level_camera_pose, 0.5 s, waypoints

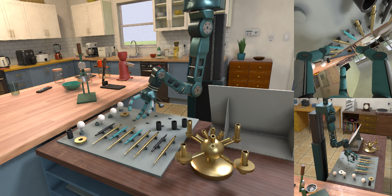R -71 382 901, -53 60 -60, 1 -71 -71, 75, tips 0 -46 152, 40 23 153, -40 23 152. Base. Camera 481, -2 31 95, 100 6 0
R482596475447560440501429429075t500500500i500500500m500500500 B500500500

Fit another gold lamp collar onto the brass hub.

R472603495469583453535464413076i499500500
